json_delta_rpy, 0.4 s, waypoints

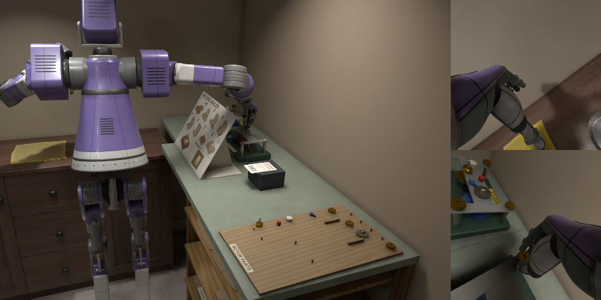R 238 -669 111, 1 1 -100, 65 -76 0, 18, tips 15 31 124, 23 64 125, 6 64 125, -10 43 56. L 496 175 245, 0 0 -100, -100 0 0, 96, tips 15 12 123, 21 -106 124, 4 -106 125, -13 -107 122. Base. Camera -1455 -59 725, 88 -26 -39, -27 -96 4

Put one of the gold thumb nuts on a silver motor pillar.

{"right": {"position": {"x": 1.0, "y": -0.6, "z": -1.4}, "rotation": {"roll": -0.3, "pitch": 0.1, "yaw": -41.2}, "grip": 0.18, "thumb": {"thumb_x": -0.1, "thumb_y": 0.8, "thumb_z": 0.2}, "index": {"index_x": -0.7, "index_y": 0.1, "index_z": 0.0}, "middle": {"middle_x": 0.0, "middle_y": -0.9, "middle_z": 0.0}, "ring": {"ring_x": 0.0, "ring_y": -0.8, "ring_z": 0.5}}, "left": {"position": {"x": -0.3, "y": 0.1, "z": 0.2}}, "base": {"forward": -0.1, "left": 0.1, "turn_left": 0.0}}
